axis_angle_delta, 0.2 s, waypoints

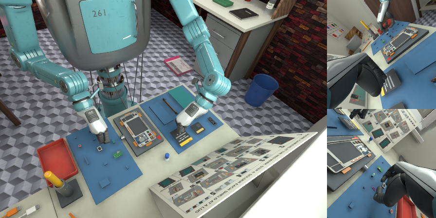R 381 -202 30, 5 -5 -100, 100 4 5, 7, tips 18 31 106, 18 63 108, 6 43 74. L 523 65 51, 0 0 -100, -9 100 -1, 0, tips 21 -44 80, 17 -47 124, 6 -44 74. Base. Camera 761 -257 641, -47 42 -77, 58 81 9

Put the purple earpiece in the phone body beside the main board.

right position: -0.1 0.0 0.2; rotation: 0.31 0.30 -0.90 8.9; gripper: 0.7; thumb: 0.0 -0.1 0.0; index: 0.0 0.0 0.0; middle: 0.0 0.0 0.0
left position: 0.0 0.0 0.0; thumb: 0.0 0.0 0.0; index: 0.0 -0.1 0.1; middle: 0.0 0.0 0.0
